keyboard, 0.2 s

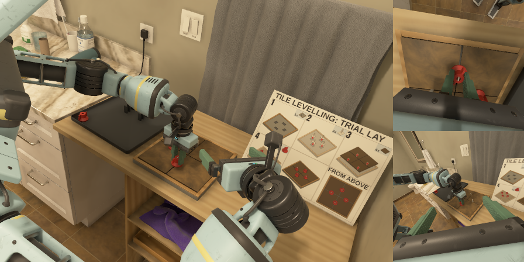R 128 429 517, -27 31 91, 96 4 27, 110. L 25 705 797, 0 100 0, -78 0 62, 20. Base. Camera 752, 8 59 81, 99 -13 0

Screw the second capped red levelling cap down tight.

L> e22 x20
